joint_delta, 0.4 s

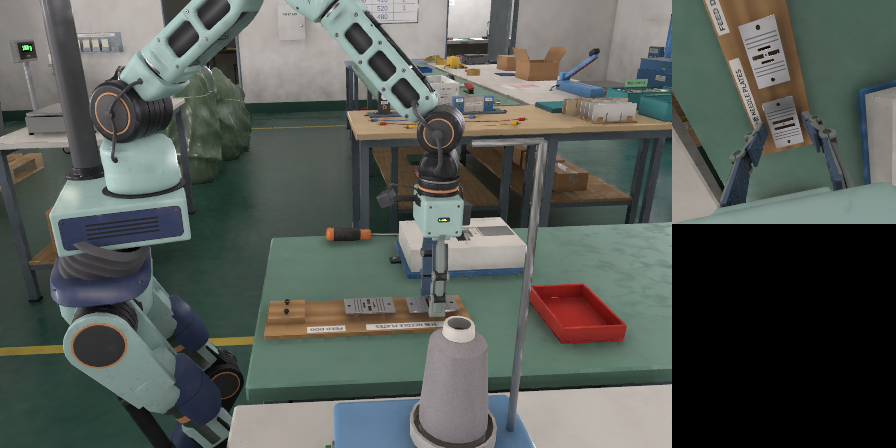R joints 36 47 1 90 -1 43 -20, 475 -320 39, 0 1 -100, 27 96 0, 62. Torso joints 360. Base. Camera 80 -1041 480, 28 89 -36, 95 -31 -2

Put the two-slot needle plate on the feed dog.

R500499500502500499500454 B500500500
